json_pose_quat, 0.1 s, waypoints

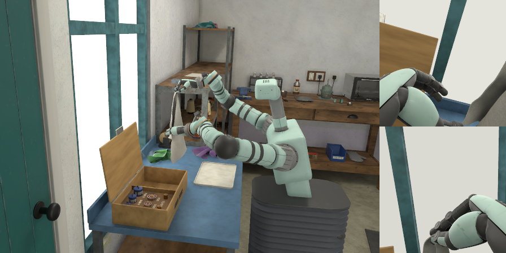R 633 -42 451, 53 64 -55, 84 -48 26, 0, tips 13 34 105, 18 39 104, 6 39 106. L 621 56 258, 36 -79 -50, -91 -42 0, 44, tips 13 -11 104, 18 -68 105, 4 -68 105. Base. Camera 290 1589 758, 16 -95 -28, -98 -17 3
{"right": {"position": [0.633, -0.042, 0.451], "rotation": [0.132, -0.727, -0.495, -0.457], "gripper": 0.000, "thumb": [0.013, 0.034, 0.105], "index": [0.018, 0.039, 0.104], "middle": [0.006, 0.039, 0.106]}, "left": {"position": [0.621, 0.056, 0.258], "rotation": [0.271, 0.730, -0.465, 0.421], "gripper": 0.044, "thumb": [0.013, -0.011, 0.104], "index": [0.018, -0.068, 0.105], "middle": [0.004, -0.068, 0.105]}, "base": [0.000, 0.000, 0.000]}

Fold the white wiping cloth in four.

{"right": {"position": [0.632, -0.042, 0.451], "rotation": [0.134, -0.725, -0.499, -0.457], "thumb": [0.015, 0.057, 0.094], "index": [0.016, 0.027, 0.099], "middle": [0.004, 0.031, 0.101]}, "left": {"position": [0.624, 0.049, 0.254], "rotation": [0.268, 0.729, -0.474, 0.416], "gripper": 0.043, "thumb": [0.013, -0.012, 0.104], "index": [0.018, -0.067, 0.105], "middle": [0.004, -0.067, 0.105]}, "base": [0.000, -0.001, -0.001]}
